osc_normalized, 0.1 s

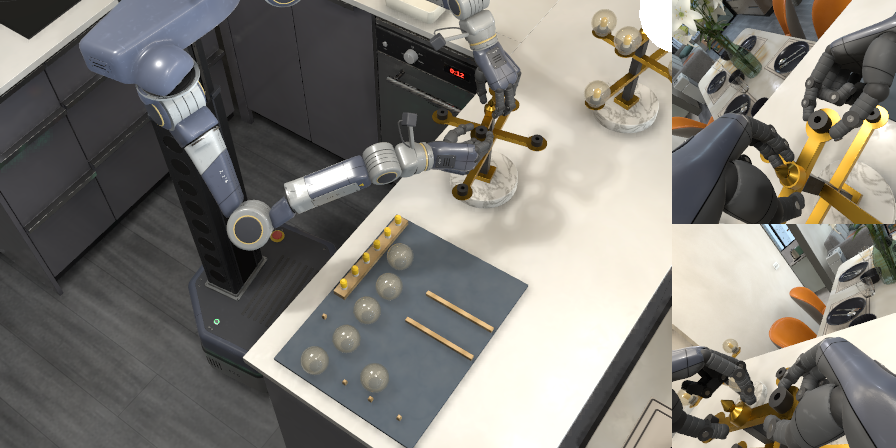R 623 98 255, 8 97 -25, 100 -8 0, 17, tips 15 24 124, 16 69 125, 6 44 74, -10 41 66, -22 40 59. L 618 176 261, -1 0 -100, -90 45 1, 32, tips 15 -23 124, 24 -71 125, 6 -70 125, -10 -40 66, -21 -39 60. Base. Camera 1045 -1074 1614, -34 49 -80, 87 49 -8

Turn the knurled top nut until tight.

[0.000, 0.000, 0.000, 0.000, 0.000, 0.000, 0.66, 0.000, 0.000, 0.000, 0.000, 0.000, 0.000, 0.000, 0.000, 0.000, 0.000, 0.000, 0.000, 0.000, 0.000, 0.000, 0.003, -0.002, -0.003, 0.002, 0.003, -0.285, 0.31, 0.000, 0.000, 0.000, 0.000, 0.000, 0.000, 0.000, 0.000, 0.000, 0.000, 0.000, 0.000, 0.000, 0.000, 0.000, 0.000, 0.000, 0.000]
